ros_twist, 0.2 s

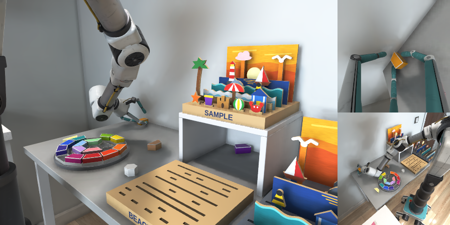R 777 30 30, 83 -23 -50, -48 14 -86, 50, tips 0 -32 199, 28 16 199, -27 15 200. Base. Camera -278 -513 346, 91 35 -24, 35 -94 -2

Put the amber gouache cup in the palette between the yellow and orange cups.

twist: {linear: {x: 0.005, y: -0.001, z: -0.002}, angular: {x: -0.03, y: -0.02, z: -0.01}}
gripper: {position: 0.050}
thumb: {thumb_x: 0.000, thumb_y: 0.000, thumb_z: 0.000}
index: {index_x: 0.000, index_y: 0.000, index_z: 0.000}
middle: {middle_x: 0.000, middle_y: 0.000, middle_z: 0.000}
cmd_vel: {linear: {x: 0.000, y: 0.000}, angular: {z: 0.00}}
